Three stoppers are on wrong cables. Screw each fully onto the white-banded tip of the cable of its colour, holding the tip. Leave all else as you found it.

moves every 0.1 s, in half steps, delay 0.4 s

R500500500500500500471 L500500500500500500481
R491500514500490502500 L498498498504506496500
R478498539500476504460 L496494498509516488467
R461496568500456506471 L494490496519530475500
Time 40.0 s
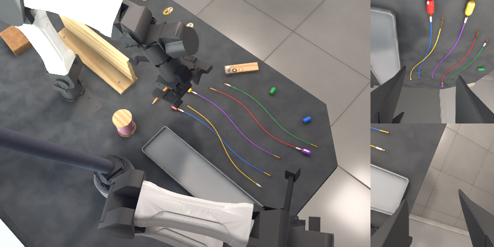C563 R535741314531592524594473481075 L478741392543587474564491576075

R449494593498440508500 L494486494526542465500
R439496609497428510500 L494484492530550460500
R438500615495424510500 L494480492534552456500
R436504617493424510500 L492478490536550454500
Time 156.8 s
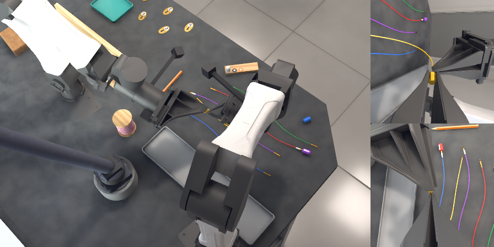C563 R492733378450582529551500586002 L490734378582537457517412456010

L498500498500502500509
hold
hold
L500502498
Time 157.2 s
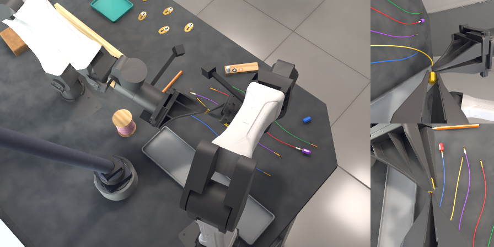C563 R492733377450582529551501586002 L490733378582537457514413453010

L500502498494498504516
L500502498461484520500
L500500500424466540500
L498500500399454553500
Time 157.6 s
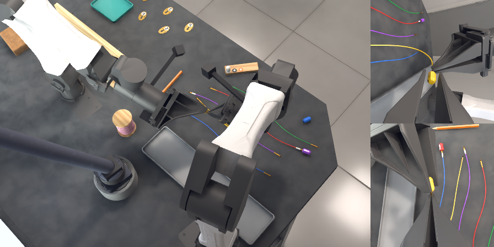C563 R492733377450582529551501586002 L490733378582537457514413453019

L498500498391452558500
L498502498391452558500
L498500496391452558500
L498500498391452558500
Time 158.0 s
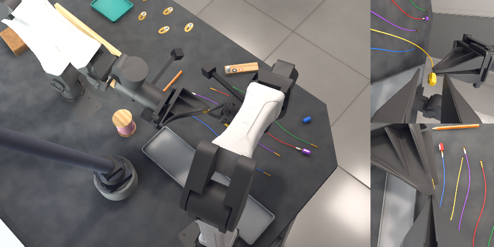C563 R492733377450582529551501586002 L490734378582537456538408494035

L498498496391452558500
L498498496391452558500
L498498498391452558500
L498500498391452560500
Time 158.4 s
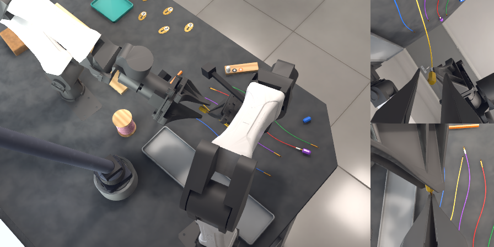C563 R492733377450582529551501586002 L490734378582536456556457571035

L498500498389452560500
L500498498391452558500
L500498500391452558500
L500498500391452558500
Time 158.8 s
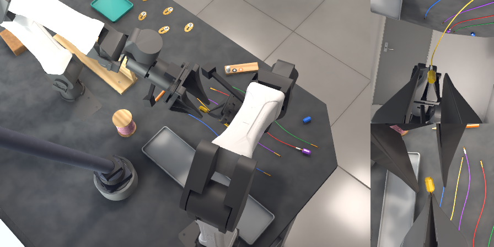C563 R492733377450582529551501586002 L490733377583536457536526590035

L500496500391454556500
L502496500389452556500
L502496502397454553473
L502498502430470536500
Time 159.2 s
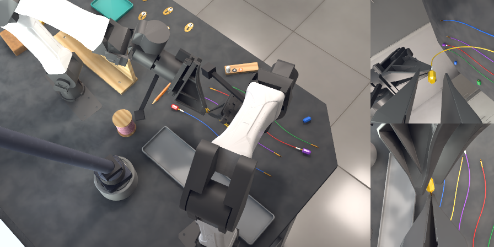C563 R492733377450582529551501586002 L489733377582537457490584553035

L500498500467486516500
hold
L502498500504502498500
L502498500539518480497
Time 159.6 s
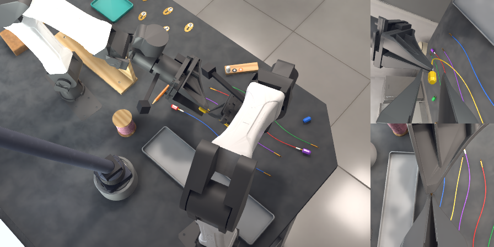C563 R492733377450582529551501586002 L490733377582537457454588487011

L500498498576534460500
L498498498601546445500
L500500500607548443500
L500500500609548442500
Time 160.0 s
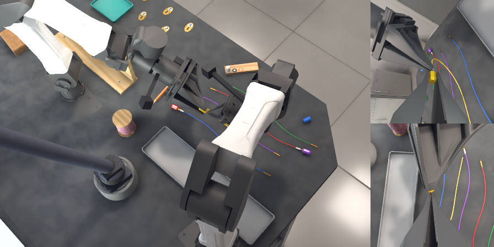C563 R492733377450582529551501586002 L490733377582537457455589492010

L500500500609548442500
L500500502609548442500
L500502502609548442500
L500502502609548442500
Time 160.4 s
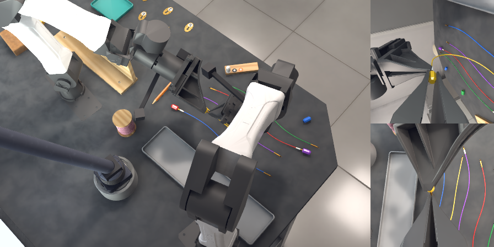C563 R492733377450582529551500586002 L489733377582537456496580560010

L500502502609548442500
L500500502609548442500
L500500500609548444500
L500500500611550442500
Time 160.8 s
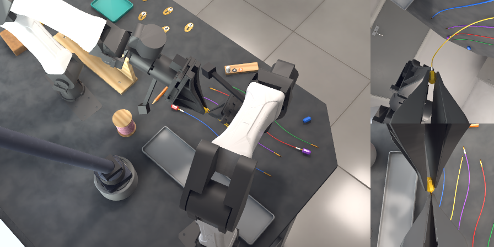C563 R492733377450582529551500586002 L489734377582536456541516590010

L500500502605548445500
L500498500582538456500
L500498500559526469500
L500500500545520478500
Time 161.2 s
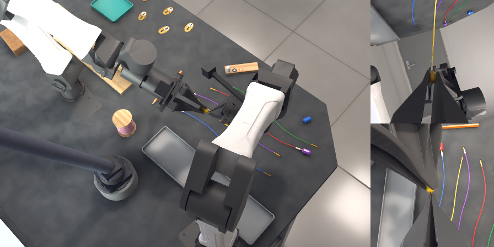C563 R492733377450582529551500586002 L489734377582537457557441557010

L500500500539518480500
L502500500539518480500
L502498500539516478500
L500498500539516478500
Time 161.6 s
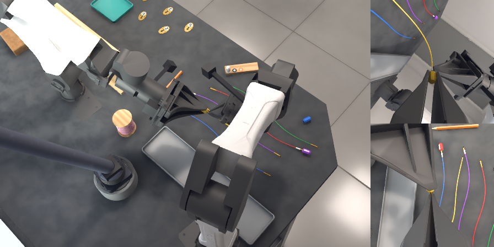C563 R492733378450582529551500586002 L489734378582537456547413514010

L500498500537518480500
L500498500539518480500
L500500500539518480500
L502500500537518478500
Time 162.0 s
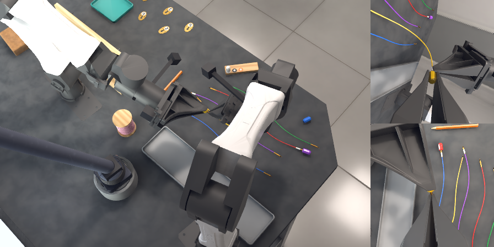C563 R492733378450582529551500586001 L490734378582537457535407489010

L500500498535518480500
L500498498525512487500
hold
hold
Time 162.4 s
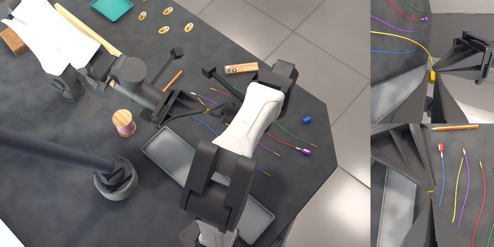C563 R492733378450582529551500586001 L490734378582537457521409464010

hold
L500500498502502498500
hold
hold
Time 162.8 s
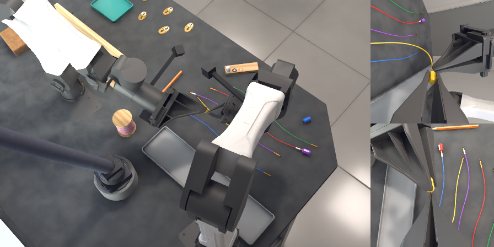C563 R492733378450582529551500586002 L490734378582537457515413454010

hold
hold
hold
hold
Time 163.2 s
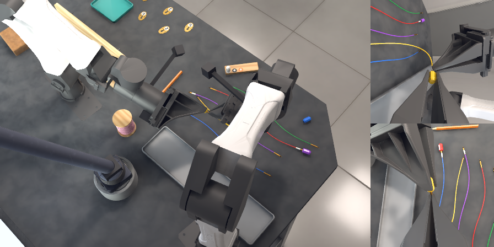C563 R492733378450582529551500586002 L490734378582537457515413454010

hold
hold
hold
hold
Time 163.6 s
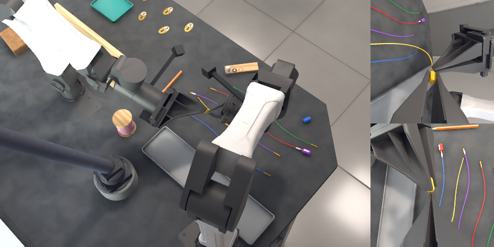C563 R492733378450582529551500586002 L490734378582537457515413454010

hold
hold
hold
hold
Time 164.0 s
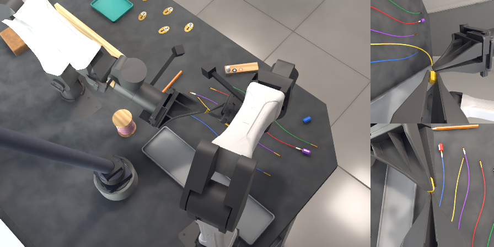C563 R492733378450582529551500586002 L490734378582537457515413454010

hold
L500498498502502500516
hold
hold
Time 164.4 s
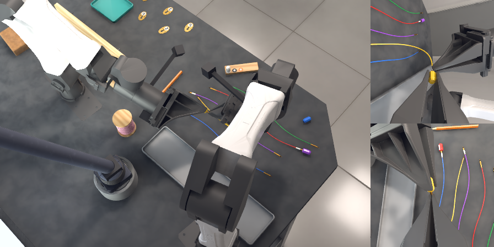C563 R492733378450582529551500586002 L490734378582537457515413454010

hold
L492496502
L479490511
R500502494502492496500 L469488524500500498500
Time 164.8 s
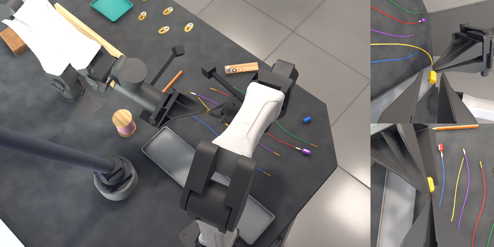C563 R492733378450582529551500586002 L490734378582537457515413453026

R501504484507482488500 L470492538498496500500
R503506472511468479500 L489504551498490500500
R506506462517454471500 L521520561494484498500
R512504457518444467500 L541528562494480498500
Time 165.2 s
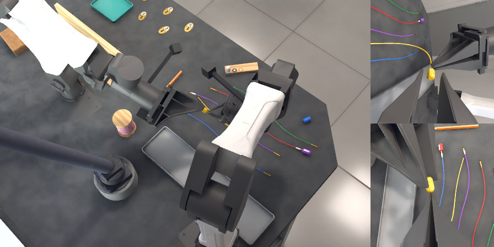C563 R492733377450582529548499588002 L486731381583536457514412454026

R518498461518438465500 L545524554494482496500
R524498465516436465500 L534516538494488496500
R526500467514434467500 L519508519
R526504467511434471500
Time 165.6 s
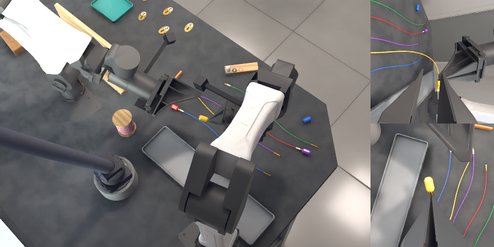C563 R493734371457587525524485596002 L489734391587534464517411457026

R524506469509432474500
R523508471509430474500
R525510471507430476500
R527514473505430478500
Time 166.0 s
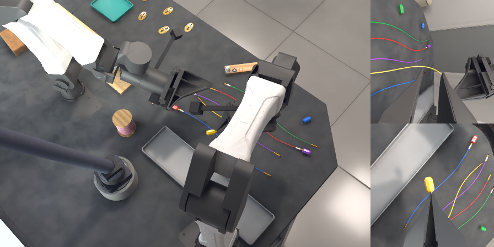C563 R497734365467593517479475594002 L493737396589532468518410460026

R525518473503428480500
R523522475503428480500
R523524475501428482500
R523528473499426482500
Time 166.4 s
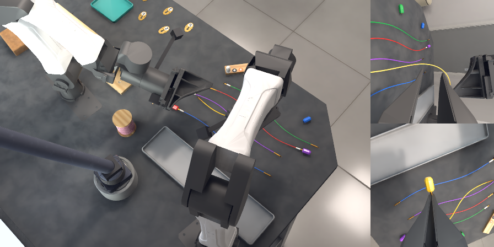C563 R501736360476597509436477574002 L493737396589532468518410460026

R523530473499426484500
R523534475499426484500
R525536477497426486500
R525538475495426486500
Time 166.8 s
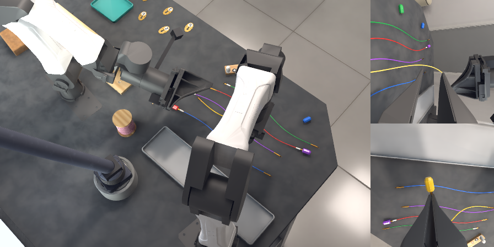C563 R506741354487599499405487530002 L493737396589532468518410460026

R525540473493426488500
R525542473493426488500
R525544477491426488500
R525546479491432488500
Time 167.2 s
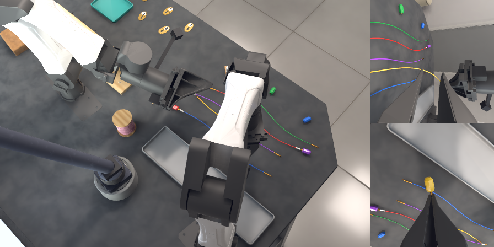C563 R509747350495600494401495489002 L493737396589532468518410460026

R521544481492438490500
R517544483494454492500
R511546489496470496500
R506542496
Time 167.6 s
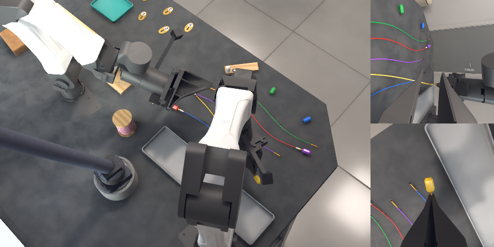C563 R514755345506599489416499446002 L493737396589532468518410460026

R502534500500494498500
R502524500500496498512
hold
hold
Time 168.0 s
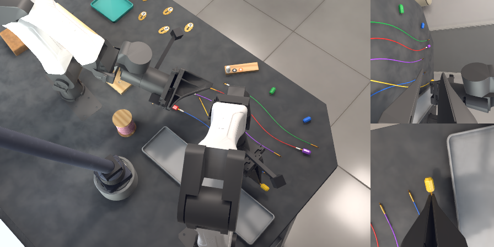C563 R516763343511599488430499429002 L493737396589532468518410460026

hold
hold
hold
hold
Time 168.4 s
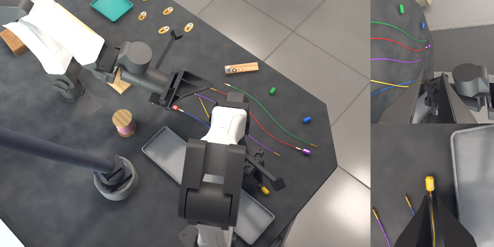C563 R516766343512599488430500428014 L493737396589532468518410460026

hold
R502484500
R504466502
R511442511500496498500
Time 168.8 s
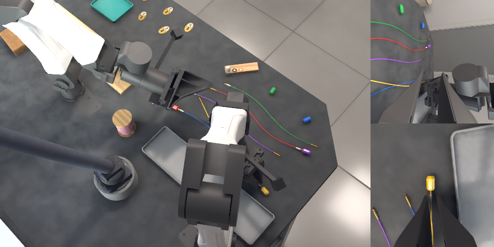C563 R516766343512599488430500428014 L493737396589532468518410460026

R523428521500492498505
R544428544500482500500
R567444567500474500500
R582480582500466500500
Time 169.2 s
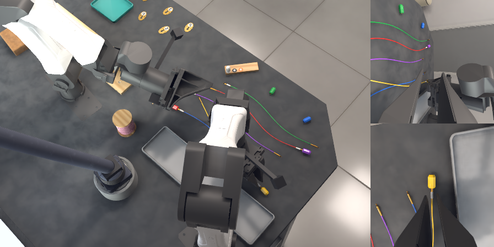C563 R517759344512599488431500427017 L493737396589532468518410460026

R588512588498462500500
R578532574498466498500
R561536557498472498500
R536526530
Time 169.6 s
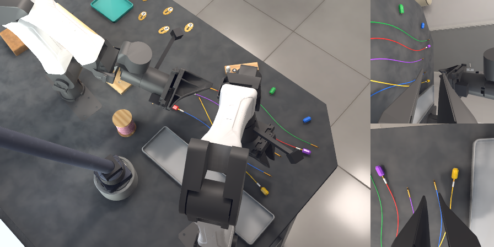C563 R529751357514599491445500416019 L493737396589532468518410460026

R517512513
hold
hold
R508510502500504498500
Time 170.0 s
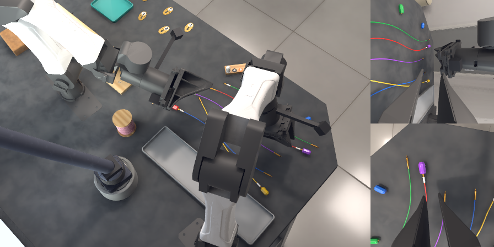C563 R539757366515599493458500409019 L493737396589532468518410460026

R514522501500512498497
R518532499500516496500
R518538499498518496500
R514534499
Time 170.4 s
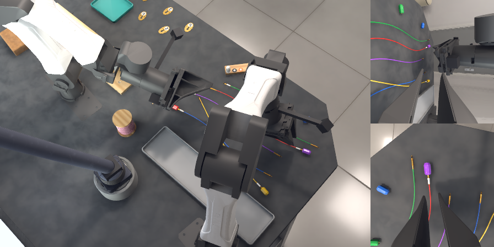C563 R539758366515599492458500409019 L493737396589532468518410460026

R510526500500508498500
hold
hold
hold
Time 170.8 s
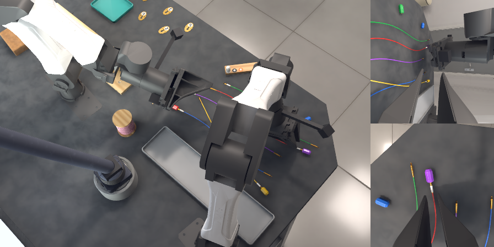C563 R542764366516598490449499414016 L493737396589532468518410460026

R504502496
R504506492
R504514492
R504520496
R504516500
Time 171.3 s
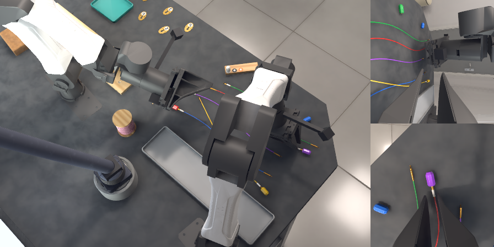C563 R543766366516598490448500414016 L493737396589532468518410460026

R504514500
hold
hold
R504508500500500500484
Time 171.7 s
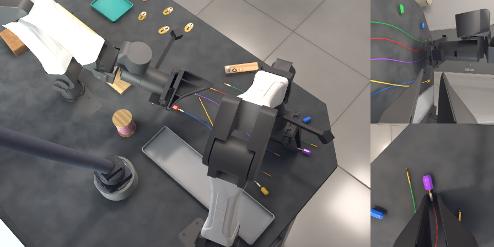C563 R543767365517598490448500415015 L493737396589532468518410460026

R504506502
R500504494
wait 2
R496506496
hold
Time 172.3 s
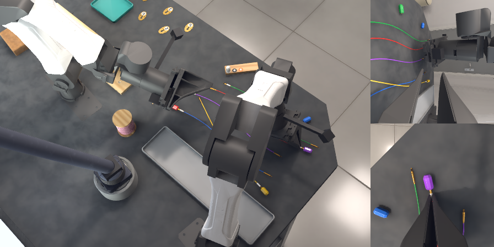C563 R544767366518598491448502414002 L493737396589532468518410460026

hold
R496494494
R494480494498504504500
R490460499502512504500
R488446505504522506500
R483444511508540508500
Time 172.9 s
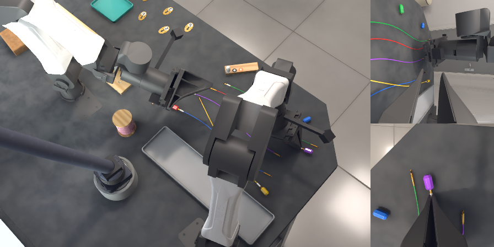C563 R544767366518598490448501415002 L493737396589532468518410460026

R473446515510554509500
R469454518511564511500
R467458520509568514500
R467460522507570514500
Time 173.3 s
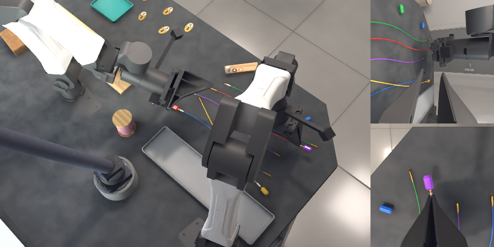C563 R542758366513599491437501422002 L493737396589532468518410460026

R467462522507572514500
R467466520505572514500
R469470518503572516500
R471472519501572516500
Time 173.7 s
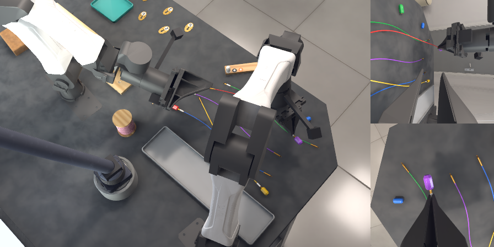C563 R535749370501600494408499461002 L493737396589532468518410460026

R471474521501572516500
R471476521501572516500
R471480519501572516500
R473484519499570516500
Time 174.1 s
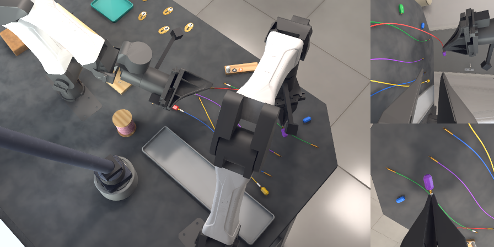C563 R531744374491600498400491500002 L493737396589532468518410460026

R471486521495570518500
R471488521491570520500
R471492521489570523500
R473496521487568525500
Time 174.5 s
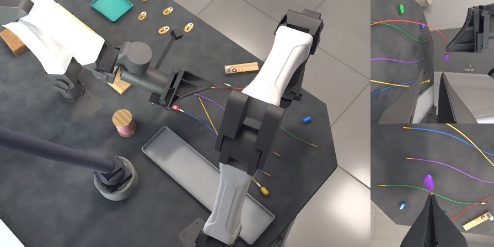C563 R525740378481598506415481549002 L493737396589532468518410460026

R471500521485566525500
R471502519481566527500
R471506519481566527500
R471508521481566527500
